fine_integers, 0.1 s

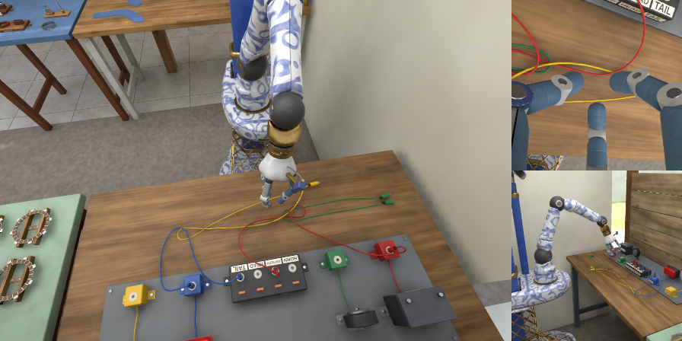R 574 22 181, 37 -12 -92, -14 -99 7, 27, tips 0 -22 146, 18 11 146, -19 11 147. Base. Camera 836 -33 764, -52 2 -85, 7 100 -2
57426,2209,18114,29816,-1885,5806,2730,0,-2163,14631,1843,1096,14617,-1886,1109,14676,0,0,0

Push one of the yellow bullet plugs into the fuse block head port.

54000,5718,18779,30822,-1439,2509,2725,0,-2159,14656,1820,1060,14628,-1816,1131,14609,-2,13,0
